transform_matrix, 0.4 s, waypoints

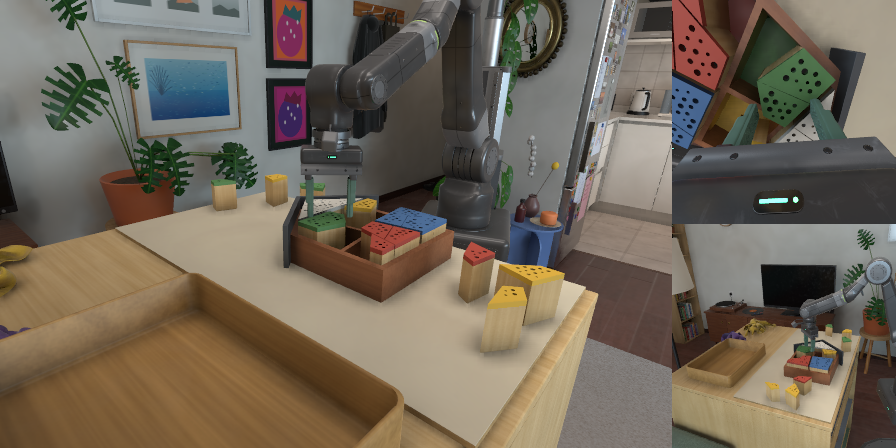R 527 -213 104, 1 0 -100, 43 -90 0, 64. Base. Camera 1226 74 354, -87 -34 -35, -37 93 2
matrix: 0.901 0.434 0.008 0.527 0.434 -0.901 0.002 -0.213 0.008 0.002 -1.000 0.104; gripper: 0.064
base: 0.000 0.000 0.000

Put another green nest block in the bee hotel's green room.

matrix: 0.903 0.429 0.001 0.525 0.429 -0.903 -0.001 -0.214 0.001 0.001 -1.000 0.109
